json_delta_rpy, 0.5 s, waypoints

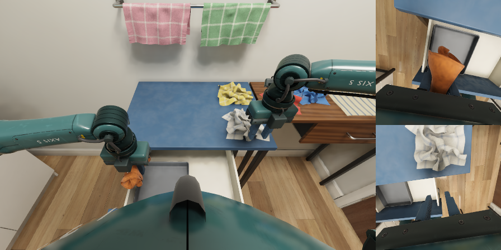R 410 -220 285, -1 1 -100, 8 -100 -1, 32. L 324 158 220, 0 0 -100, -1 -100 0, 27. Base. Head 0 48. Camera 108 0 666, 67 0 -74, 0 -100 0

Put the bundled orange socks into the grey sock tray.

{"right": {"position": {"x": 0.1, "y": 0.0, "z": -0.1}}, "left": {"position": {"x": 24.7, "y": -49.8, "z": -62.8}, "rotation": {"roll": 0.0, "pitch": -0.3, "yaw": 0.3}, "grip": 0.22}, "base": {"forward": 0.0, "left": -0.1, "turn_left": 0.0}, "head": {"pan": 0.0, "tilt": -0.1}}
